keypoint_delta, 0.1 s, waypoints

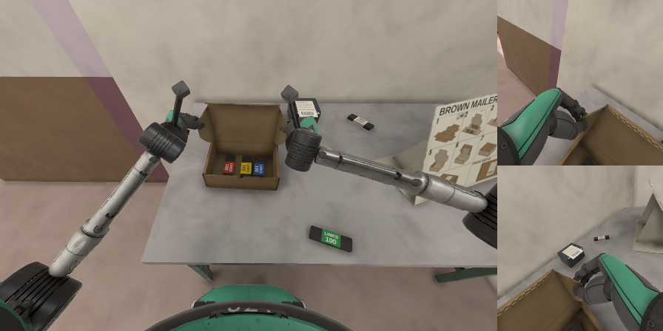R 111 357 428, -39 61 69, 87 0 49, 0, tips 15 40 124, 24 55 125, 6 54 125, -10 42 56, -22 42 51. L -148 354 442, 47 62 63, 81 0 -59, 0, tips 15 -39 125, 24 -54 126, 6 -53 125, -10 -42 56, -22 -42 51. Base. Head 0 46. Camera 1320, 0 78 62, 100 0 0

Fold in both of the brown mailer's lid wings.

R488499494494501496502501501t500500500i499500500m500501500r500499501l501500500 L512498493506499495499499501t500500500i500499499m500498499r500500500l501500501 B499500500 E501499
